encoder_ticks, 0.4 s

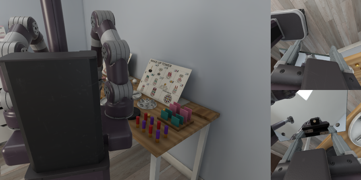R joints -19 6 30 121 10 22 -65, 329 -83 121, 2 8 -100, 96 -27 0, 80. L joints -6 5 43 98 8 36 74, 392 136 124, -2 -8 -100, 96 -27 0, 80. Torso joints 627. Base. Camera -609 -110 600, 90 -20 -40, -22 -98 1
1835,2112,2386,3420,2163,2297,1308,80,1980,2102,2535,3159,2138,2454,2889,80,627,0,0,2048

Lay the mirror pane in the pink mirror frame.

1832,2111,2386,3413,2191,2295,1290,80,1977,2099,2538,3161,2162,2456,2872,80,627,8,2,2048
